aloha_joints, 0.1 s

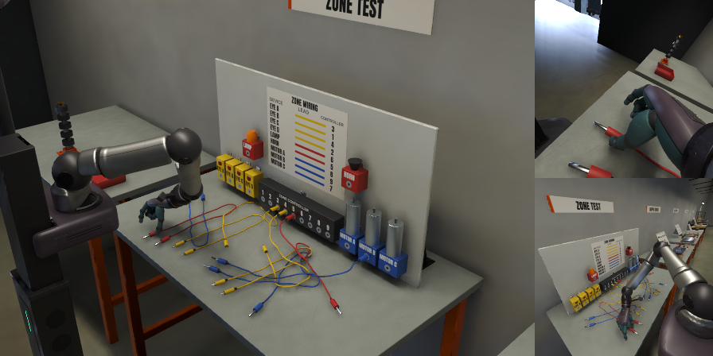R joints 45 76 44 108 -11 46 -98, 323 94 29, -37 13 -92, -17 96 20, 49, tips 15 3 124, 15 90 125, 6 43 74, -10 40 66, -21 39 60. Torso joints 798. Base. Camera -443 -1529 1077, 56 70 -45, 77 -64 -2
[0.778, 1.324, 0.775, 1.887, -0.192, 0.807, -1.708, 0.51, 0.015, 0.003, 0.124, 0.015, 0.090, 0.125, 0.006, 0.043, 0.074, -0.010, 0.040, 0.066, -0.021, 0.039, 0.060, 0.798, 0.000, 0.000, 0.000]

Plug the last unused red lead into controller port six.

[0.784, 1.261, 0.802, 1.893, -0.170, 0.861, -1.676, 0.35, 0.016, 0.014, 0.113, 0.016, 0.078, 0.107, 0.006, 0.043, 0.074, -0.010, 0.040, 0.065, -0.021, 0.039, 0.060, 0.798, 0.000, 0.000, 0.000]
